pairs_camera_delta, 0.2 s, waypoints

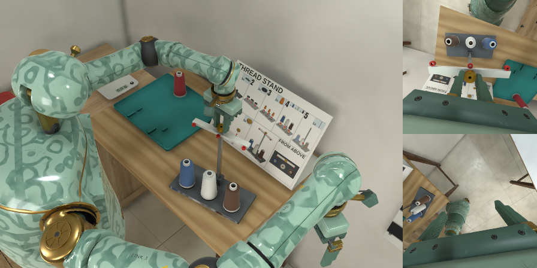R 237 217 907, -1 68 73, 29 70 -65, 110. L 61 -25 1304, 0 68 73, -74 -50 46, 26. Base. Camera 1236, 0 -68 -73

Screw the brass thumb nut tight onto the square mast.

R: position x=+0 y=+0 z=+0 | L: position x=-1 y=+3 z=+4 rotation rx=+0.0 ry=+0.1 rz=-0.1 grip=-26 | base forward=+0 left=+0 turn_left=+0.0
